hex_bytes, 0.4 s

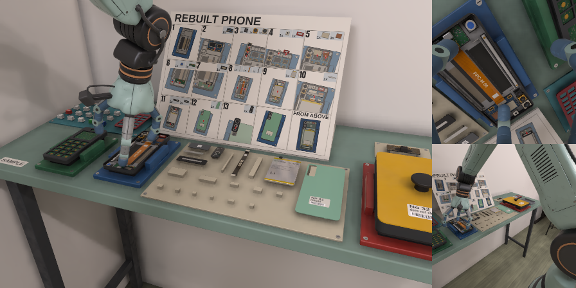R -198 350 661, -28 95 11, -13 -15 98, 109, tips 0 -62 147, 54 31 147, -54 31 147. Camera 397, -1 48 88, 100 2 0

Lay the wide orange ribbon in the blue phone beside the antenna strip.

77D7B37B18E477B4D23658007FE7FC80080080080B7F8802
